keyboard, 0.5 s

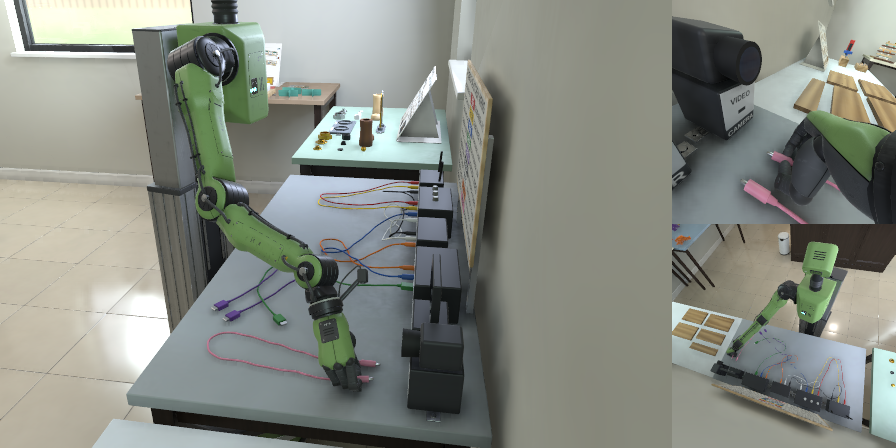R 40 667 770, 36 93 -1, -4 0 -100, 0, tips 17 36 105, 19 56 107, 7 44 66, -10 42 58. Base. Camera 663, 0 41 91, 100 0 0

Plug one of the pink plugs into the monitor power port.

> a23 r49 w1 i1 e3 j7 thumb -1 -11 6 index -1 8 6 middle 0 1 -3 ring 0 1 -2
